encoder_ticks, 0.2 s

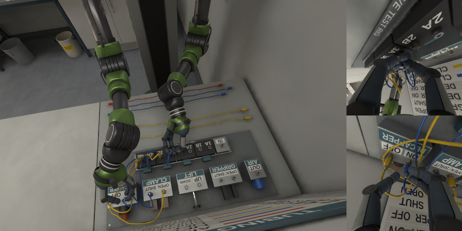R joints -7 26 79 135 68 86, 755 -214 108, 50 1 -87, -37 91 -20, 17, tips 0 -18 146, 12 16 146, -12 17 147. L joints -31 5 97 130 53 98, 621 -24 72, 60 -34 -72, 70 66 27, 0, tips 0 4 142, 12 5 142, -12 -12 146. Torso joints 629. Base. Camera 813 -20 707, -48 4 -87, 17 98 -5
1964,2349,2950,3588,2824,3024,17,0,-18,146,12,16,146,-12,17,147,1693,2107,3147,3525,2647,3162,0,0,4,142,12,5,142,-12,-12,146,629,0,0,2048

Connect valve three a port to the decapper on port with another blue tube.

1965,2350,2948,3588,2822,3025,7,0,-13,146,12,11,146,-12,12,147,1693,2108,3144,3524,2647,3163,0,0,-25,120,12,23,130,-12,18,129,629,0,0,2048
